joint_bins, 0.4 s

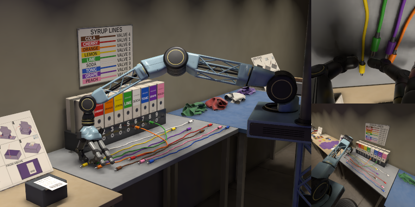R joints -5 74 33 52 -25 61 -133, 888 333 14, -8 16 -98, -95 30 12, 17, tips 0 -21 158, 30 123 159, 0 19 160, -30 125 157. Torso joints 583. Base. Camera -78 2043 781, 34 -91 -24, -94 -35 0

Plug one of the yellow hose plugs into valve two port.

127 130 128 125 128 131 127 28 128 128 128 128 128 128 128 128 128 128 128 128 128 128 128 128
